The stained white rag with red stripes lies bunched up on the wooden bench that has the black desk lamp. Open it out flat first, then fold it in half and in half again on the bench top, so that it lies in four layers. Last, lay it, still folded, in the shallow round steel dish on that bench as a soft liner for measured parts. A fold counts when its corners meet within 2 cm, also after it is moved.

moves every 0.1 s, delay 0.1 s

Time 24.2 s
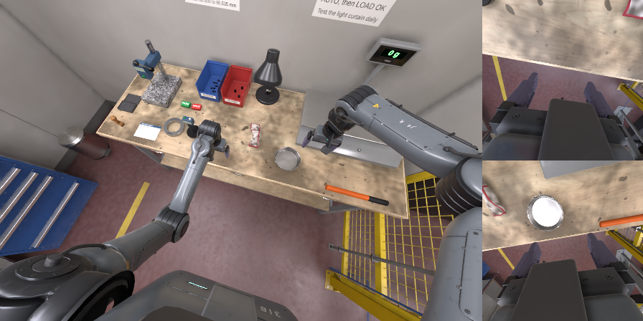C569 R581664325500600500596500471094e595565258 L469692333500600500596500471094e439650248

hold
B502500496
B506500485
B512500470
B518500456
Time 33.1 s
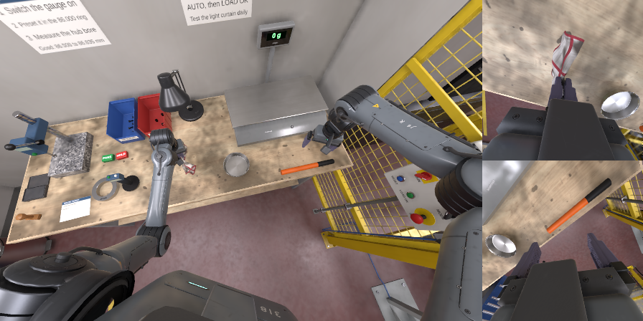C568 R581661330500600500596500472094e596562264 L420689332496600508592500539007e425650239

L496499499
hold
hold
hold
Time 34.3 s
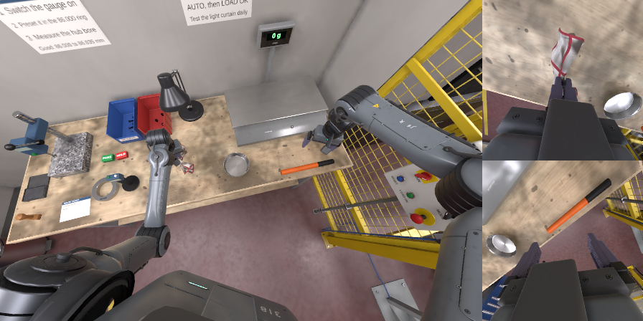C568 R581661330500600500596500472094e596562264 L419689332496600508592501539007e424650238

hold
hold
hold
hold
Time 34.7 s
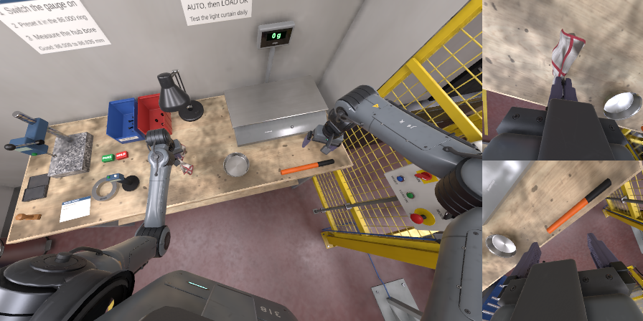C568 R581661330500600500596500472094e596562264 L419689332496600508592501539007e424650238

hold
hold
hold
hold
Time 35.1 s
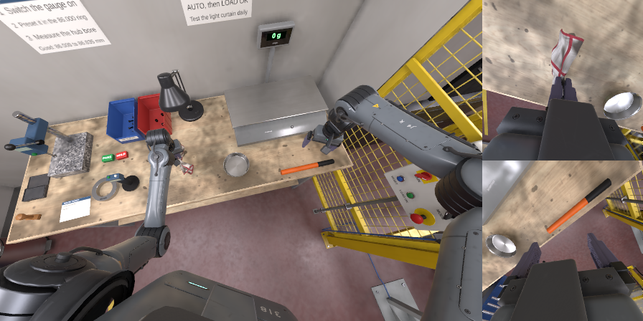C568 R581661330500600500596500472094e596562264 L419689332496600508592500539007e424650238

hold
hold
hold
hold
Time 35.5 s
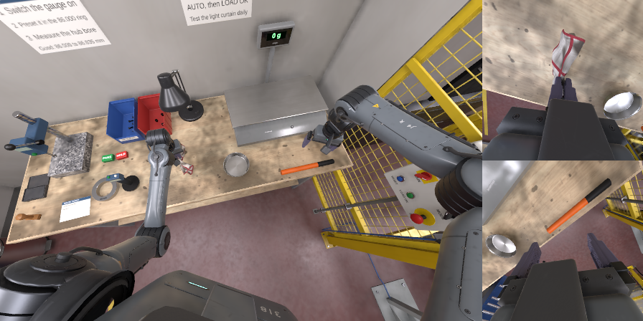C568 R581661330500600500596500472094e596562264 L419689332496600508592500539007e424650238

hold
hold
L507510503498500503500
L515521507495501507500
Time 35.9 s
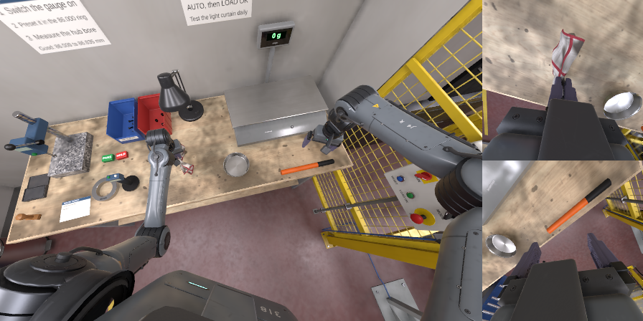C568 R581661330500600500596500472094e596562264 L420691332494600507592503539007e423650239

L519527509494501510500
L520528510495500510500
L522528510495500507500
L525527510495500505500
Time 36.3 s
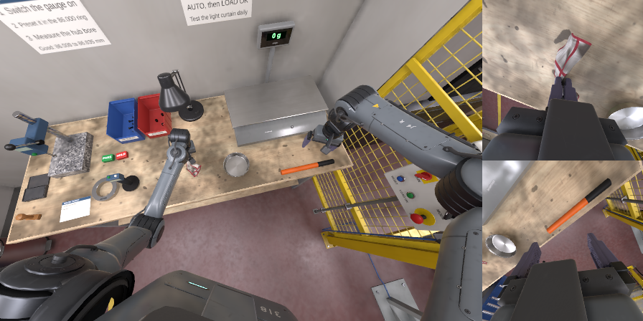C568 R581661330500600500596500472094e596562264 L429703336480598498591519537007e419647250

L527526511496499503500
L526525511496499503500
L525523510497500502500
L523521509498500500500
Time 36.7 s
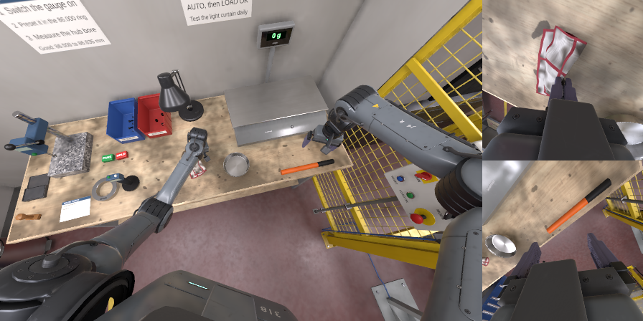C568 R581661330500600500596500472094e596562264 L440715341475597492589526537007e428644261

L518517507
L513512505499500499521
L507506503
hold
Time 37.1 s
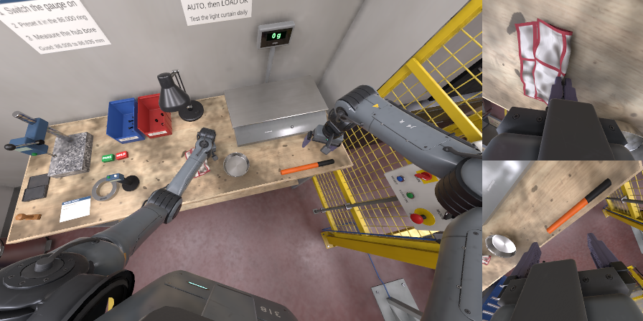C568 R581661330500600500596500472094e596562264 L446720344476597490589526536008e434641267

hold
hold
hold
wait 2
L499486499
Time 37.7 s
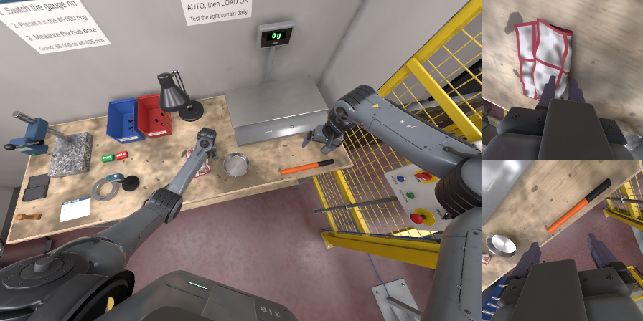C568 R581661330500600500596500472094e596562264 L446720344476597490589526536028e434641267

L497473497501499498500
L484473489503499493500
L470479481504500489500
L463484478504500489500
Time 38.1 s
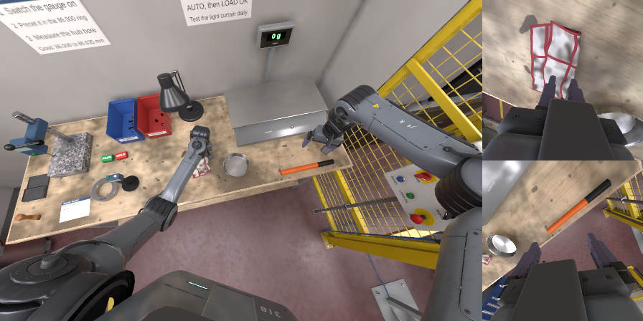C568 R581661330500600500596500472094e595562264 L439709339486599494591515538028e428646255

L466486480504500490500
L472489484504500491500
L478492487503500493500
L488496493
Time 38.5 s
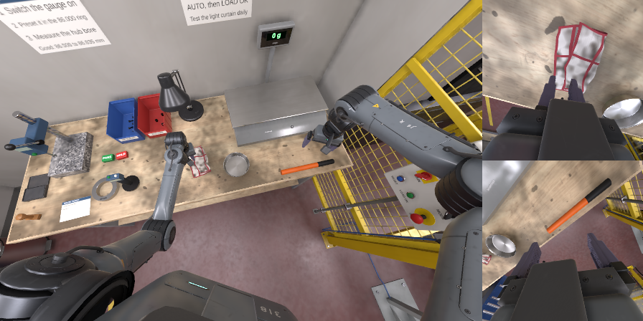C568 R581661330500600500596500472094e596562264 L427704332500600500592500538028e430650242

hold
hold
hold
L497512502500500499497
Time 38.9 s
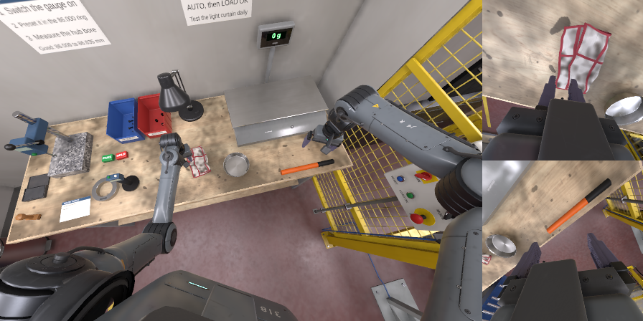C568 R581661330500600500596500472094e596562264 L426704331500600500592500538028e430650241

L494525504501499499497
L494531505501499498500
L494531505
L496527503
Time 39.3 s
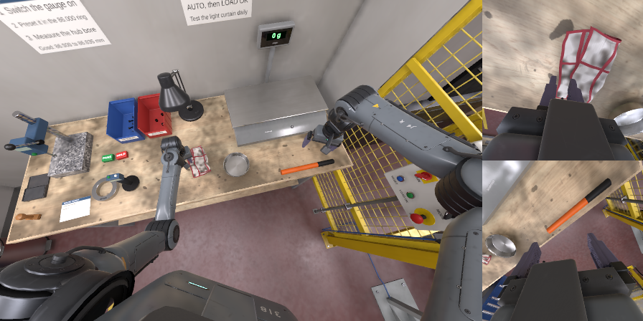C568 R581661330500600500596500472094e596562264 L423716333503600501592497539025e432649244

L498523501
L499518500
L499513500
L500507500
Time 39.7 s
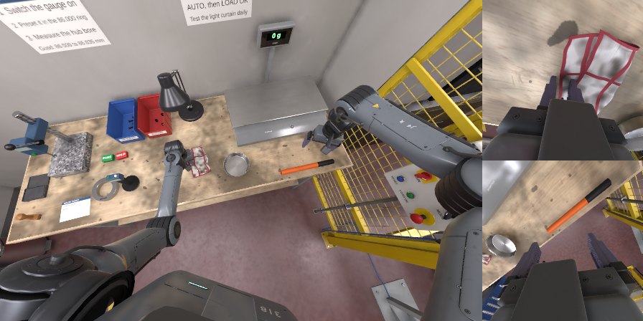C568 R581661330500600500596500472094e596562264 L423725334503600501592497539025e433649246

L500502500
L500502500500499500495
hold
L501502499500500500500
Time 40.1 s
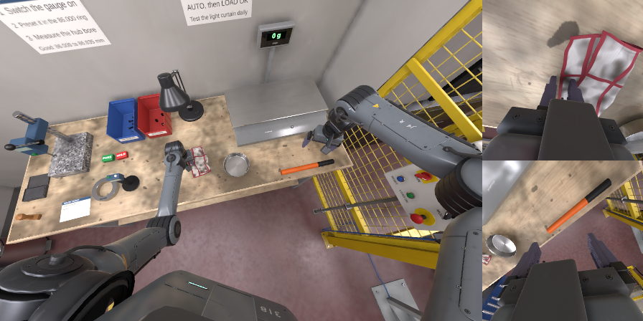C568 R581661330500600500596500472094e596562264 L423725334503600501592497539025e433649246

L501502499
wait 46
L500502499500500500493
L501502499
L503502500500500500490
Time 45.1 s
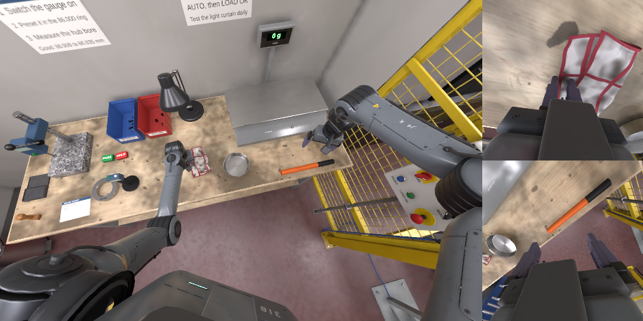C568 R581661330500600500596500472094e596562264 L423725334503600501592497539020e433649246

L504502501500500499500
L504502500500500499494
L504502500500500499495
L504502500500500498500
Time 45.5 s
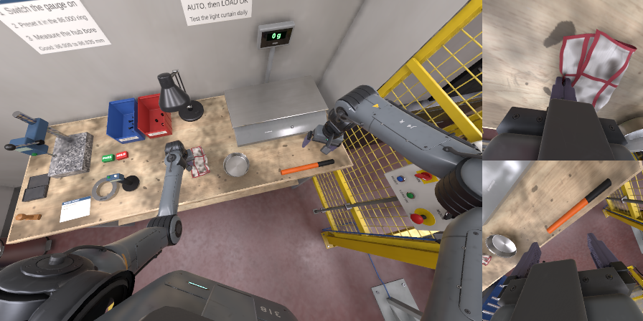C568 R581661330500600500596500472094e596562264 L424725335504600502592496539004e434649246

hold
hold
L501502499500500500500
hold
L502500499
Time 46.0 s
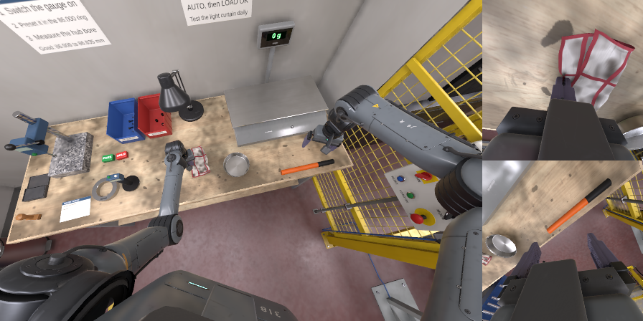C568 R581661330500600500596500472094e596562264 L425725335506600502592494539004e435649247

L503491500500500501500
L505479501501500502500
L505467503502500503500
L507460503502501503500
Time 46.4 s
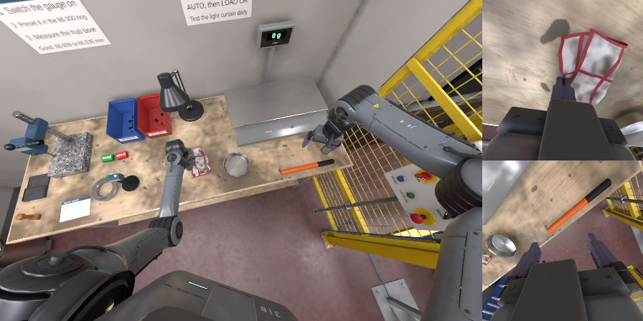C568 R581661330500600500596500472094e595562264 L426718335504600503592495539003e433649244

L508457504501501503500
L509456504501500504500
L509457505503500504500
L510458504504500503500
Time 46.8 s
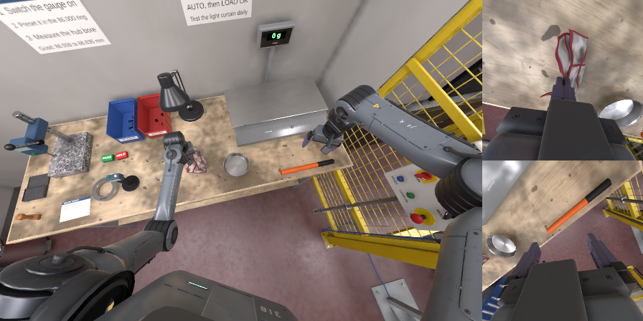C568 R581661330500600500596500472094e596562264 L430699337498600507592500538003e428649243

L511462504505500502500
L510466505505500502500
L508473504504500501500
L506479503503500501500
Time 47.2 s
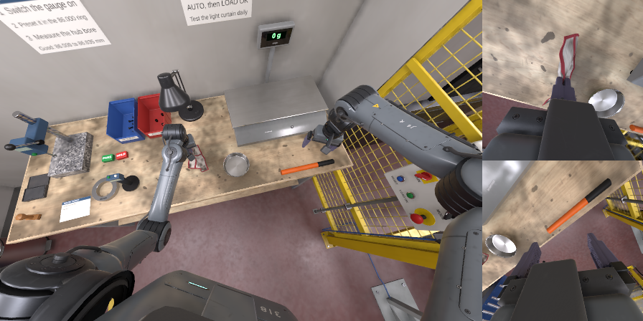C568 R581661330500600500596500472094e596562264 L434683339494599514592500538003e423649244

L504489502
L501497501
L500500500
hold
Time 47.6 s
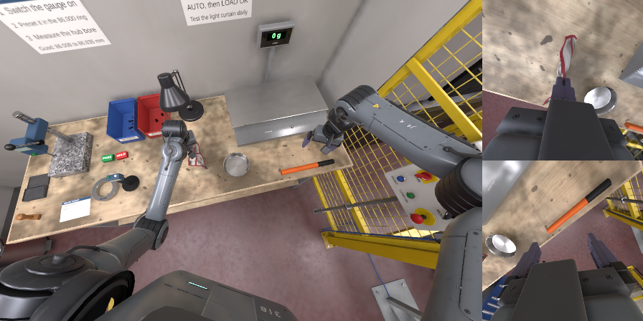C568 R581661330500600500596500472094e596562264 L436679339493599516592500538003e422649245

hold
hold
hold
hold
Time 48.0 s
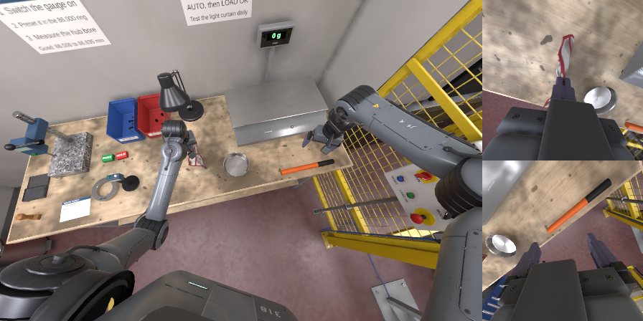C568 R581661330500600500596500472094e596562264 L436679339493599516592500538003e422649245

hold
hold
hold
hold
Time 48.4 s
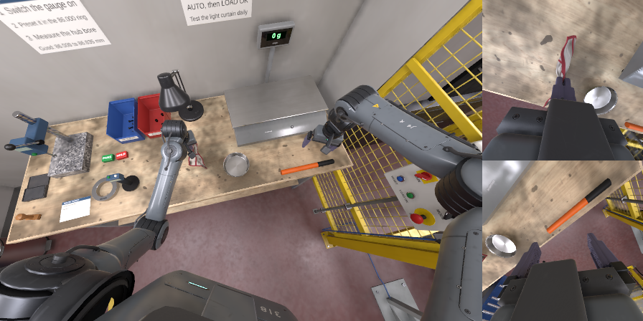C568 R581661330500600500596500472094e596562264 L436679339493599516592500538003e422649245

hold
hold
hold
hold
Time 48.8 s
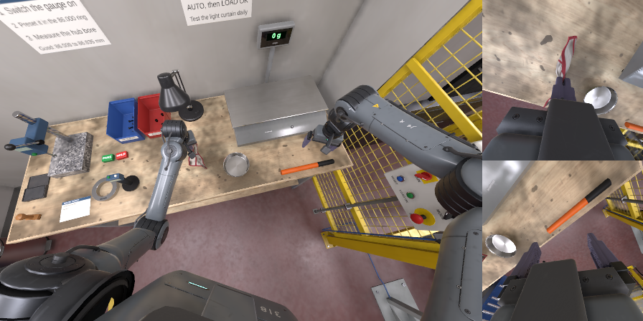C568 R581661330500600500596500472094e596562264 L436679339493599516592500538003e422649245

hold
hold
hold
hold
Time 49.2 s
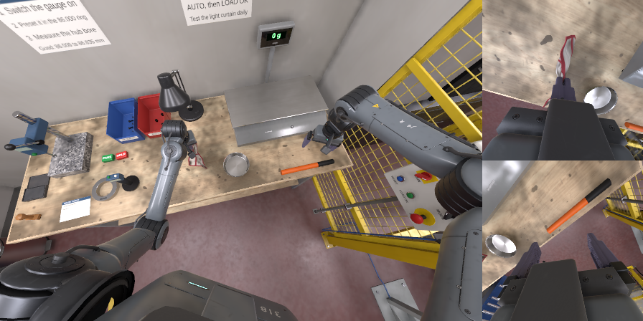C568 R581661330500600500596500472094e596562264 L436679339493599516592500538003e422649245

L492509497500500497500
L483518493500500494500
L478524490500500492500
L476527490500500493500
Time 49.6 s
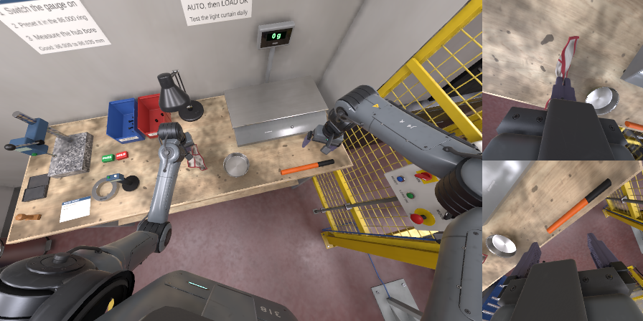C568 R581661330500600500596500472094e596562264 L431684337500599516592494538003e430650240

L475527490500501495500
L474527489499501496500
L474527489498500497500
L475527490498500497500
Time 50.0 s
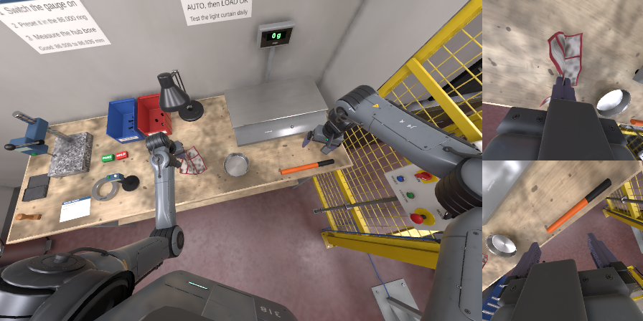C568 R581661330500600500596500472094e596562264 L419696332509599514592487538003e438650238

L475526489498500497500
L474526489498500497500
L473526489497501498500
L474526489496501500500
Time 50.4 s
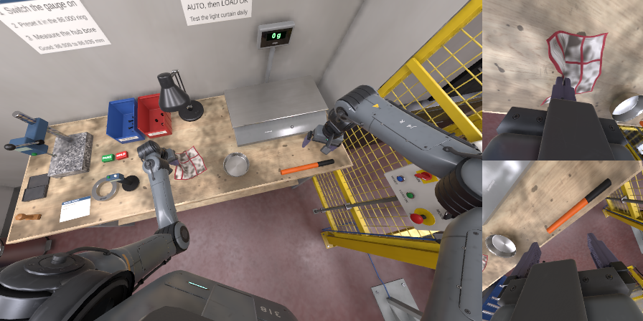C568 R581661330500600500596500472094e596562264 L408708328514598511591483538003e440649241

L476524490496500501500
L479522491497500501500
L485519494498500501500
L491515497499500500535
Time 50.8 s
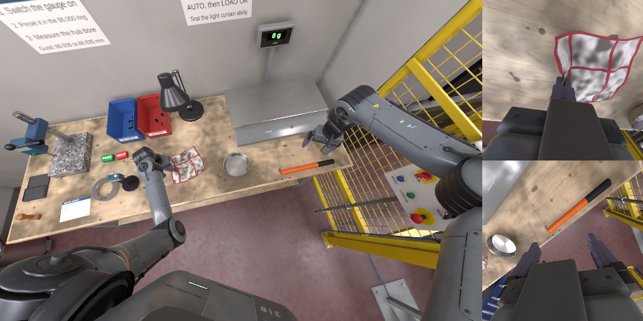C568 R581661330500600500596500472094e596562264 L398719323513599506591486538003e435649243

L496507499
hold
hold
hold
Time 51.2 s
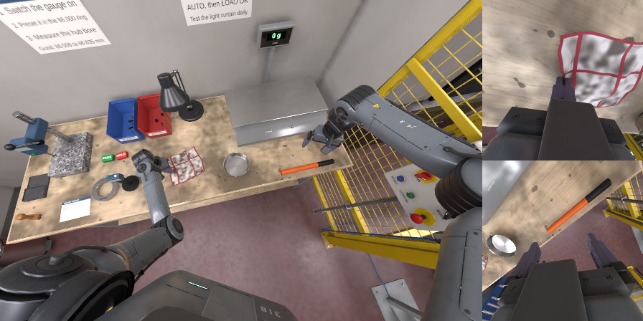C568 R581661330500600500596500472094e596562264 L396722323513599505591486538016e435649244

hold
hold
hold
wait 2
L501488500
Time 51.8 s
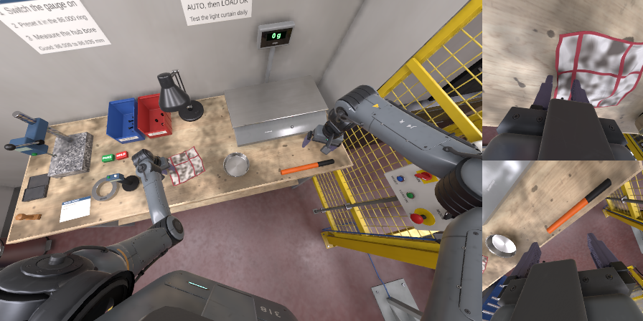C568 R581661330500600500596500472094e596562264 L396722323513599505591486538038e435649244

L505476501500500501500
L520476506499500502500
L535481510498500503490
L544485513498500504500
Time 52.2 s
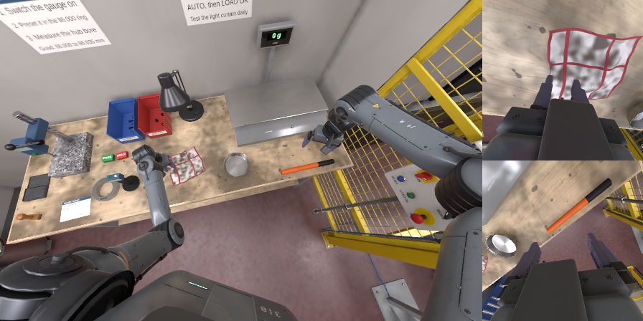C568 R581661330500600500596500472094e596562264 L405712326510599504592489538038e435650241

L546487514498500504500
L546488514498500503500
L544489514499500503500
L540491512499500503500
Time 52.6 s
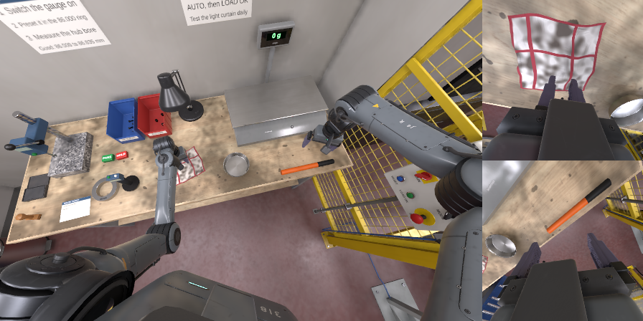C568 R581661330500600500596500472094e595562264 L425706332504600501592496538028e432650241

L534492510499500503500
L528493509499500502500
L522495507499500501500
L512497504
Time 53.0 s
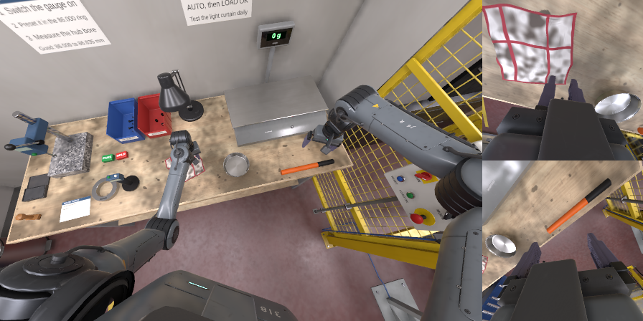C568 R581661330500600500596500472094e595562264 L438703335500600500592500538028e431649246

hold
hold
hold
L498512507500498501500
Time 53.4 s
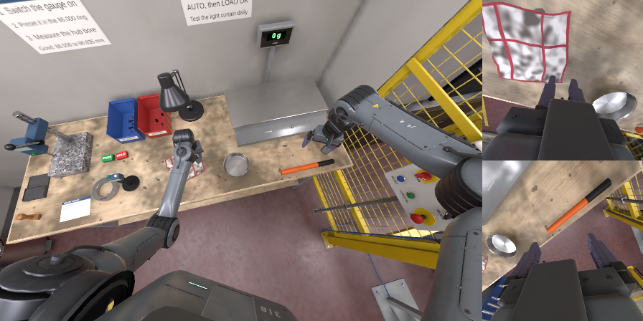C568 R581661330500600500596500472094e596562264 L439703336500600500592500538028e432649246

L494524514499496501500
L493529517499495501500
L494530516500495502500
L496529510
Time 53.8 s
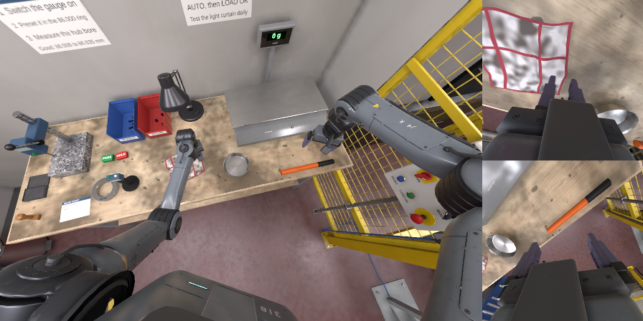C568 R581661330500600500596500472094e596562264 L437715342498600498589502545028e434646254

L497526505500499500500
L499520502
L501514501
L501508500
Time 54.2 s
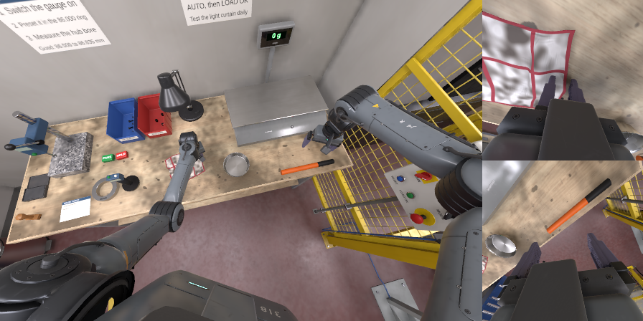C568 R581661330500600500596500472094e596562264 L436725344498600498589503546028e436645258

L500504500
L499502499500500500492
hold
hold
hold
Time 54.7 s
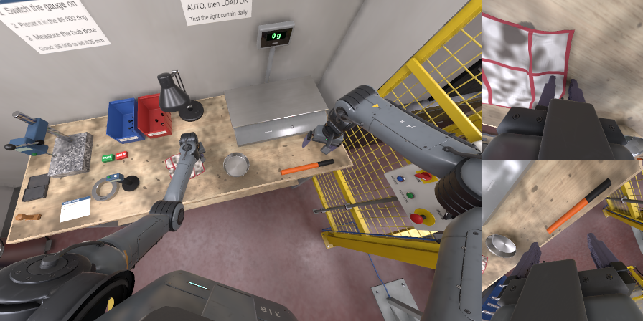C568 R581661330500600500596500472094e596562264 L436725344498600498589503546028e436645258

hold
L501502499500500500500
L500502499500500500493
L499502498
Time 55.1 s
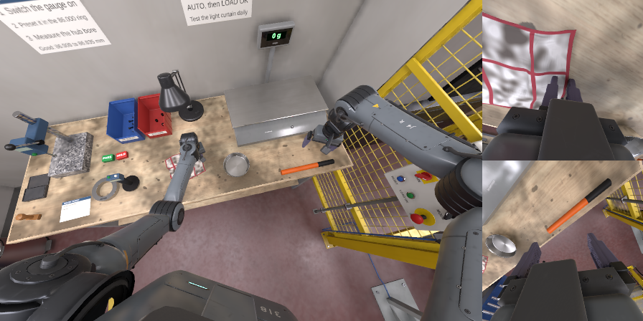C568 R581661330500600500596500472094e596562264 L436725344498600498589503546014e435645258

L498502498500500501493
L497502497499500501493
L497502496499500501495
L495502496499500501500
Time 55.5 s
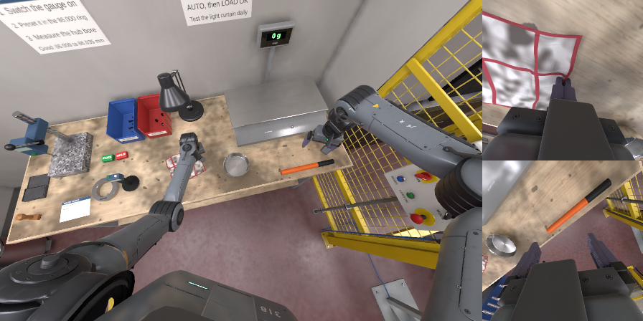C568 R581661330500600500596500472094e596562264 L435725344496600498589504546002e435645258

L495502496499500502500
hold
hold
L496488497500500499500
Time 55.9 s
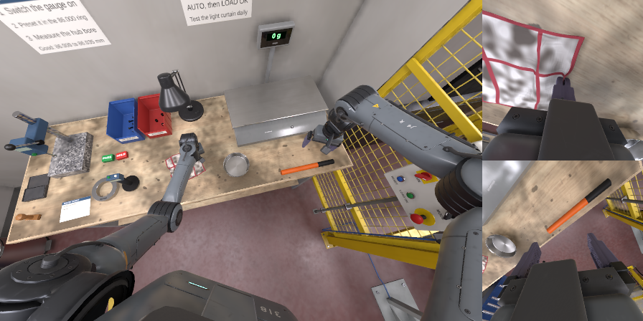C568 R581661330500600500596500472094e596562264 L434725343495600498589506546002e434645258

L493474495501500497500
L488466494502500495500
L485464491503499493500
L479466488504499492500
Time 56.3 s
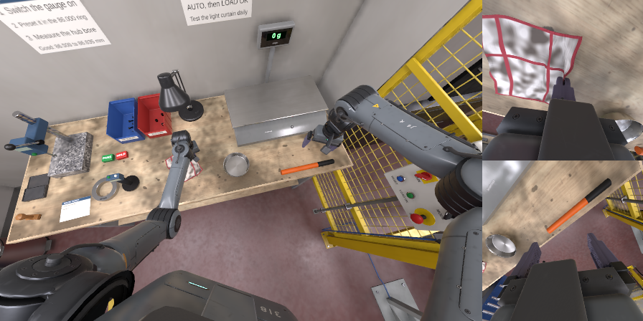C568 R581661330500600500596500472094e596562264 L429711340502600501589498546002e433648250

L474472486505499490500
L468481484505499489500
L466490482505500489500
L466501481505502490500
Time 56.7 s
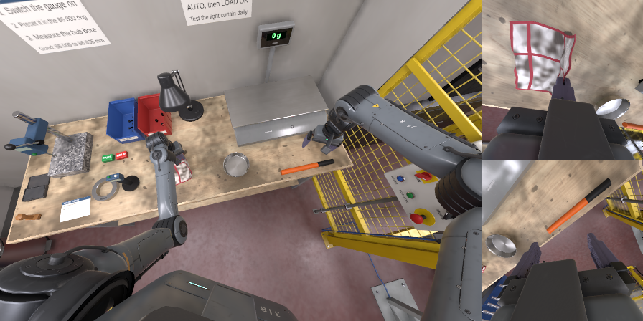C568 R581661330500600500596500472094e596562264 L415702333518598509586480546002e441648245

L468510481505504490500
L472513484505504491500
L478512488503503494500
L488507493501501497500
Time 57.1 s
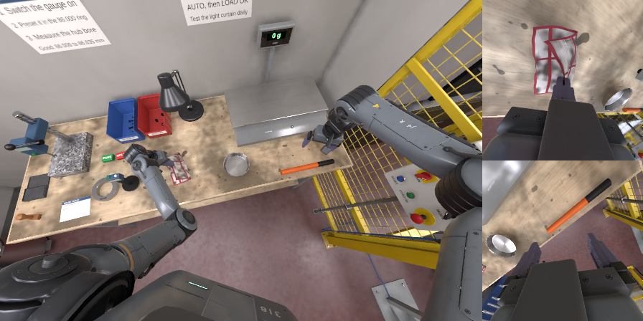C568 R581661330500600500596500472094e596562264 L403707326532594514585465539002e446646251

L496502498
hold
hold
hold
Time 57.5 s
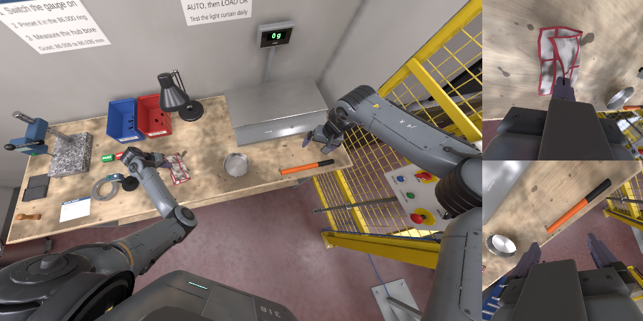C568 R581661330500600500596500472094e596562264 L402708326533593514585464539002e446646252

hold
hold
hold
hold
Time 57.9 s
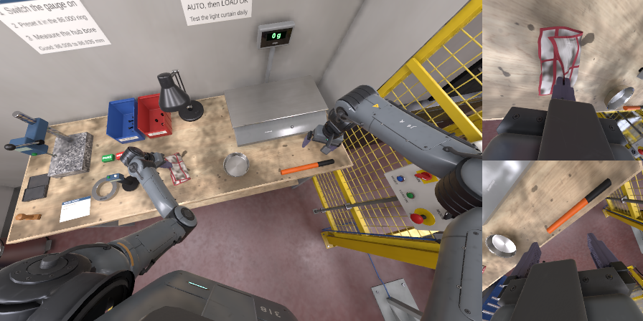C568 R581661330500600500596500472094e596562264 L402707326533593514585464539002e446646252

hold
hold
hold
hold
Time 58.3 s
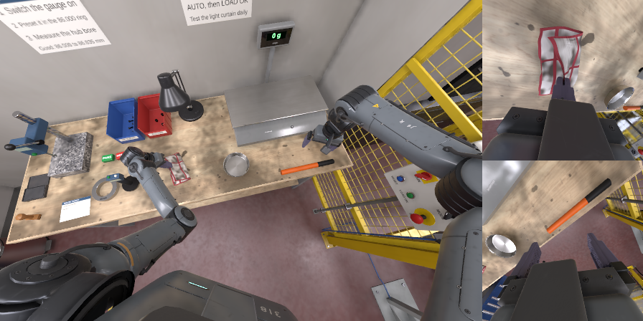C568 R581661330500600500596500472094e596562264 L402707326532593514585464539002e446646252

hold
L499501499
L494506496501500498500
L488512493502500496500
L486514491503500495500
L486515490502500495500
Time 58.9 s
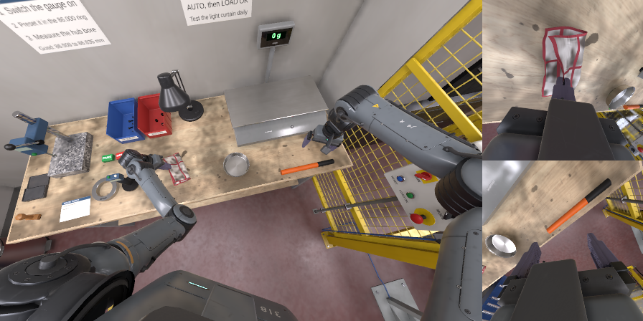C568 R581661330500600500596500472094e596562264 L399711323536592516583460539002e445645255

L488517492502500496500
L489518493502500497500
L493516496
L496513498500500500516
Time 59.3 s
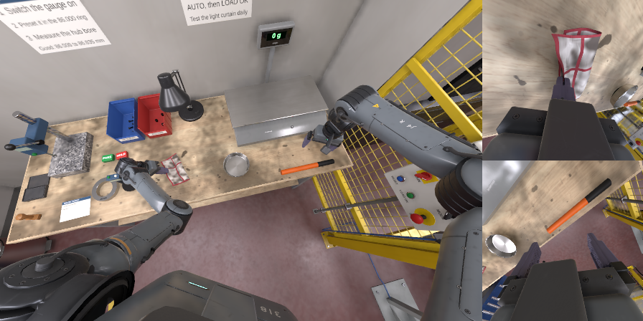C568 R581661330500600500596500472094e596562264 L394719320542589519581454537002e441644258

L499507499
L500502499
hold
hold
